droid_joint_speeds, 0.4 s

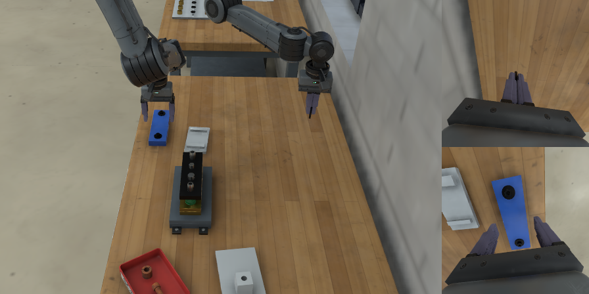R joints 28 -4 -132 87 -51 -60 50, -40 6 53, 0 0 -100, -73 -68 0, 75. L joints -9 0 -3 99 41 -90 89, 360 280 142, 0 0 -100, -80 -60 0, 5. Torso joints 730. Base. Camera 991 -834 963, -53 59 -62, 73 68 2

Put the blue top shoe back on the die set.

[-0.12, 0.05, 0.00, -0.27, 0.43, 0.07, -0.49, 0.20, 0.00, 0.00, 0.00, 0.00, 0.00, 0.00, 0.00, 1.00, 0.000, 0.000, 0.000, 0.000]
